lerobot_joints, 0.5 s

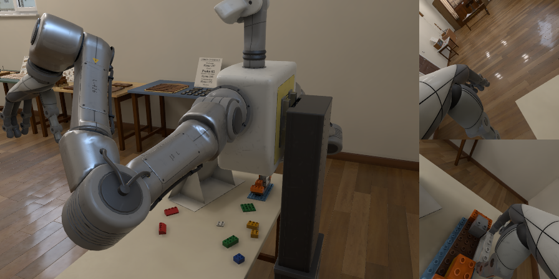R joints -37 35 4 101 -3 -67 102, 168 -663 91, 1 0 -100, -5 -100 0, 37, tips 13 14 134, 16 87 135, 7 48 68, -11 47 60. L joints -3 83 48 139 93 -99 44, 402 449 667, 0 0 -100, -100 0 0, 104, tips 9 10 133, 25 -112 135, 6 -113 135, -11 -113 131. Torso joints 905. Base. Camera -241 974 917, 38 -86 -34, -92 -40 -2
{"right_j1.pos": -37.3, "right_j2.pos": 34.9, "right_j3.pos": 3.6, "right_j4.pos": 100.8, "right_j5.pos": -3.5, "right_j6.pos": -66.9, "right_j7.pos": 101.5, "right_grip.pos": 36, "right_thumb_x.pos": 12.6, "right_thumb_y.pos": 14.2, "right_thumb_z.pos": 134.1, "right_index_x.pos": 16.1, "right_index_y.pos": 87.5, "right_index_z.pos": 135.5, "right_middle_x.pos": 6.9, "right_middle_y.pos": 48.3, "right_middle_z.pos": 68.2, "right_ring_x.pos": -10.8, "right_ring_y.pos": 46.8, "right_ring_z.pos": 60.3, "left_j1.pos": -3.0, "left_j2.pos": 82.8, "left_j3.pos": 47.9, "left_j4.pos": 139.4, "left_j5.pos": 92.7, "left_j6.pos": -98.7, "left_j7.pos": 44.0, "left_grip.pos": 100, "left_thumb_x.pos": 8.8, "left_thumb_y.pos": 10.0, "left_thumb_z.pos": 133.1, "left_index_x.pos": 24.9, "left_index_y.pos": -112.4, "left_index_z.pos": 134.9, "left_middle_x.pos": 6.5, "left_middle_y.pos": -112.6, "left_middle_z.pos": 135.3, "left_ring_x.pos": -11.3, "left_ring_y.pos": -113.2, "left_ring_z.pos": 131.3, "t1.pos": 904.8, "forward.pos": 0.0, "left.pos": 0.0, "turn_left.pos": 0.0}

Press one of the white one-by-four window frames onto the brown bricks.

{"right_j1.pos": -36.9, "right_j2.pos": 34.6, "right_j3.pos": 3.4, "right_j4.pos": 100.1, "right_j5.pos": -3.8, "right_j6.pos": -66.6, "right_j7.pos": 101.6, "right_grip.pos": 22, "right_thumb_x.pos": 13.6, "right_thumb_y.pos": 44.3, "right_thumb_z.pos": 128.1, "right_index_x.pos": 19.1, "right_index_y.pos": 58.0, "right_index_z.pos": 129.5, "right_middle_x.pos": 6.9, "right_middle_y.pos": 47.8, "right_middle_z.pos": 68.7, "right_ring_x.pos": -10.7, "right_ring_y.pos": 46.1, "right_ring_z.pos": 60.6, "left_j1.pos": -3.0, "left_j2.pos": 82.8, "left_j3.pos": 47.9, "left_j4.pos": 139.4, "left_j5.pos": 92.7, "left_j6.pos": -98.7, "left_j7.pos": 44.0, "left_grip.pos": 100, "left_thumb_x.pos": 8.8, "left_thumb_y.pos": 10.0, "left_thumb_z.pos": 133.1, "left_index_x.pos": 24.9, "left_index_y.pos": -112.4, "left_index_z.pos": 134.9, "left_middle_x.pos": 6.5, "left_middle_y.pos": -112.6, "left_middle_z.pos": 135.3, "left_ring_x.pos": -11.3, "left_ring_y.pos": -113.2, "left_ring_z.pos": 131.3, "t1.pos": 904.8, "forward.pos": 0.0, "left.pos": 0.0, "turn_left.pos": 0.0}
